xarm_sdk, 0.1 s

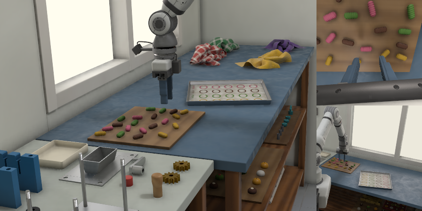R 598 -183 88, 0 0 -100, -30 -96 0, 40. Base. Camera 609 1238 490, 1 -96 -29, -100 0 -5
arm.set_servo_cartesian([598.3, -182.7, 87.7, -180.0, 0.2, -17.2])
arm.set_gripper_position(312)
base.move(0.0, 0.0, 0.0)

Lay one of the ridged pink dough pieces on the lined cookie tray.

arm.set_servo_cartesian([605.4, -178.5, 73.4, -180.0, 0.2, -18.7])
base.move(-0.1, 0.0, 0.0)
